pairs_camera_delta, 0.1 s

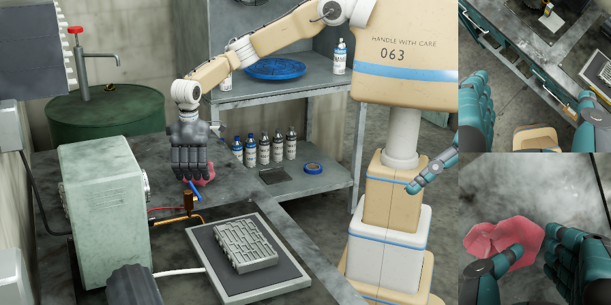R -113 52 1678, 6 89 46, -12 46 -88, 37, tips 0 -33 180, 43 30 183, 14 30 183, -14 30 183, -43 30 183. L 492 106 1106, -39 92 0, -87 -37 33, 156, tips 0 97 180, 43 -93 183, 14 -93 183, -14 -93 183, -43 -93 183. Camera 837, -2 -90 -44

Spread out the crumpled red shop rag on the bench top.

R: position x=+1 y=+15 z=+6 rotation rx=+2.2 ry=-1.0 rz=+2.0 grip=+1 thumb thumb_x=+0 thumb_y=-1 thumb_z=+0 index index_x=+0 index_y=+0 index_z=+0 middle middle_x=+0 middle_y=+0 middle_z=+0 ring ring_x=+0 ring_y=+0 ring_z=+0 little little_x=+0 little_y=+0 little_z=+0 | L: position x=+0 y=+0 z=+0 rotation rx=+0.0 ry=+0.0 rz=+0.1
